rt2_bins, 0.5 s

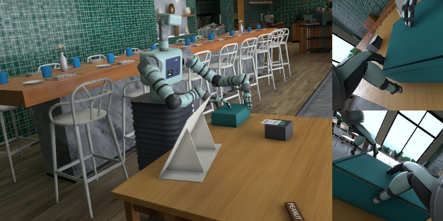R 446 11 76, 39 28 -88, 92 -13 37, 77, tips 13 -4 105, 18 82 106, 4 90 104. L 562 121 63, 8 -11 -99, -57 81 -14, 70, tips 13 2 104, 18 -80 106, 4 -81 105. Base. Camera 1262 -1847 642, -54 80 -26, 84 54 -10

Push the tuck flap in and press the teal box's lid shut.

0 126 127 146 127 128 132 103 128 138 129 127 122 128 128 124 128 132 130 149 128 128 128 37 128 128 128 128 128 128 128 128 128 128 128 128
